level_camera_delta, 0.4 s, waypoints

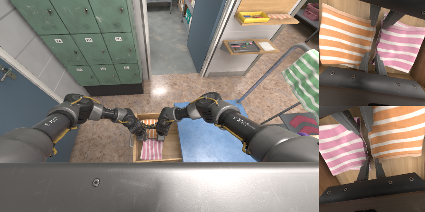R -3 853 269, -12 99 0, 0 0 100, 18. L -93 853 268, 23 97 -1, -1 -1 -100, 18. Base. Head 0 58. Camera 1626, 0 85 53, 100 0 0

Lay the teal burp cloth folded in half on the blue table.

R500469507 L500468508500500500500 B500500501 E500500
